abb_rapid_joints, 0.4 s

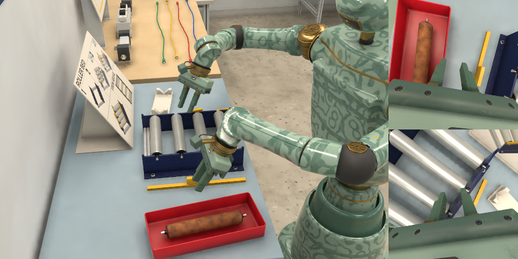R joints 78 60 -59 114 -142 99 -16, 548 -279 109, 43 11 -89, 54 -82 16, 30. L joints 102 24 -92 87 -136 84 32, 641 81 101, 47 -10 -88, -19 -98 1, 30. Torso joints 265. Camera 936 872 879, -28 -77 -58, -94 35 -2
T_ROB_R: MoveAbsJ [77.9,59.9,-59.1,114.0,-141.8,99.2,-16.5], vmax, fine, tool0;
T_ROB_R: g_MoveTo 30.2;
T_ROB_L: MoveAbsJ [102.5,24.2,-92.4,86.6,-135.8,84.0,31.9], vmax, fine, tool0;
T_ROB_L: g_MoveTo 30.2;
Set_torso [264.5];

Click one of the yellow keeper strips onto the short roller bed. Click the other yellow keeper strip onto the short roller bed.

T_ROB_R: MoveAbsJ [72.1,67.5,-54.7,119.1,-142.6,97.6,-0.5], vmax, fine, tool0;
T_ROB_L: MoveAbsJ [102.3,16.9,-92.5,84.4,-138.1,84.3,35.4], vmax, fine, tool0;
